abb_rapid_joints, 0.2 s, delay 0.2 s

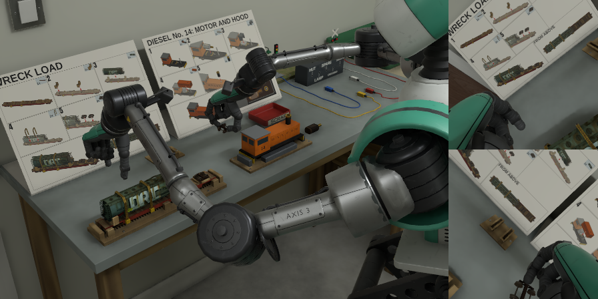R joints 84 50 -78 109 46 -82 72, 563 -177 109, 0 -1 -100, 97 -23 0, 14, tips 17 26 107, 17 65 108, 6 45 63, -10 42 56, -22 42 51. L joints 68 25 -36 77 47 -81 4, 664 146 156, 0 0 -100, -91 41 1, 33, tips 15 -13 124, 15 -79 125, 6 -43 74, -10 -40 66, -22 -40 59. Torso joints 220. Base. Camera -11 977 786, 39 -78 -50, -90 -43 -2
T_ROB_R: MoveAbsJ [84.2,50.2,-78.2,109.1,46.0,-81.9,72.4], vmax, fine, tool0;
T_ROB_R: g_MoveTo 13.8;
T_ROB_R: Set_thumb [17.4,26.3,107.1];
T_ROB_R: Set_index [17.4,65.2,108.0];
T_ROB_R: Set_middle [6.2,45.0,62.7];
T_ROB_R: Set_ring [-10.2,42.4,56.0];
T_ROB_R: Set_little [-22.0,42.1,51.0];
T_ROB_L: MoveAbsJ [68.3,24.8,-36.0,77.4,46.7,-80.6,4.2], vmax, fine, tool0;
T_ROB_L: g_MoveTo 32.8;
T_ROB_L: Set_thumb [14.8,-13.3,124.4];
T_ROB_L: Set_index [14.7,-79.1,125.2];
T_ROB_L: Set_middle [6.5,-43.1,74.2];
T_ROB_L: Set_ring [-9.9,-40.0,65.6];
T_ROB_L: Set_little [-21.8,-39.6,59.1];
Set_torso [219.8];
Set_base [0.0,0.0,0.0];

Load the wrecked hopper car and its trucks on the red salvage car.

T_ROB_R: MoveAbsJ [84.4,30.4,-80.3,97.5,40.4,-90.8,83.9], vmax, fine, tool0;
T_ROB_R: g_MoveTo 0.0;
T_ROB_R: Set_thumb [17.2,31.8,104.4];
T_ROB_R: Set_index [18.5,58.1,104.6];
T_ROB_R: Set_middle [6.2,45.0,62.6];
T_ROB_R: Set_ring [-10.6,41.9,56.5];
T_ROB_R: Set_little [-21.7,42.1,50.8];
T_ROB_L: MoveAbsJ [68.4,24.8,-36.0,77.5,46.8,-80.8,4.3], vmax, fine, tool0;
T_ROB_L: g_MoveTo 32.7;
T_ROB_L: Set_thumb [14.9,-13.2,124.4];
T_ROB_L: Set_index [14.7,-78.7,125.2];
T_ROB_L: Set_middle [6.5,-43.1,73.8];
T_ROB_L: Set_ring [-9.9,-40.0,65.1];
T_ROB_L: Set_little [-21.6,-39.6,59.2];
Set_torso [218.7];
